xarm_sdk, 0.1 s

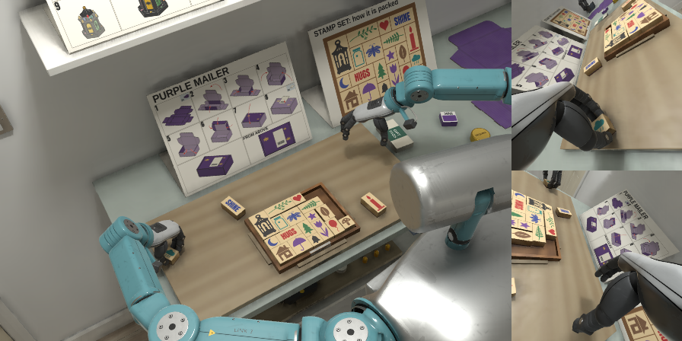R 534 -240 136, 0 0 -100, 82 57 0, 84, tips 15 -3 124, 21 96 125, 4 96 125. L 606 331 45, 0 0 -100, -38 93 0, 29, tips 15 -22 124, 21 -66 126, 4 -67 125. Base. Camera -128 547 1182, 55 -36 -76, -60 -80 -5
right.set_servo_cartesian([534.5, -239.6, 136.3, -179.9, 0.0, 124.9])
right.set_gripper_position(739)
right.move_thumb(15.4, -2.7, 124.1)
right.move_index(21.2, 95.7, 125.4)
right.move_middle(4.2, 96.1, 125.2)
left.set_servo_cartesian([606.2, 330.6, 45.2, 179.9, 0.1, -157.9])
left.set_gripper_position(259)
left.move_thumb(15.4, -22.0, 124.4)
left.move_index(21.3, -65.9, 125.5)
left.move_middle(3.9, -66.7, 125.3)
base.move(0.0, 0.0, 0.0)

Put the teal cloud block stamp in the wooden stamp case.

right.set_servo_cartesian([534.7, -239.6, 136.0, -179.9, 0.0, 124.9])
right.set_gripper_position(741)
right.move_thumb(15.2, -2.7, 124.0)
right.move_index(21.2, 95.8, 125.4)
right.move_middle(4.2, 96.2, 125.2)
left.set_servo_cartesian([606.2, 330.6, 47.2, 179.9, 0.1, -157.9])
left.set_gripper_position(109)
left.move_thumb(16.4, -35.0, 122.3)
left.move_index(21.3, -61.9, 124.5)
left.move_middle(3.9, -62.7, 124.3)
base.move(0.0, 0.1, 0.0)
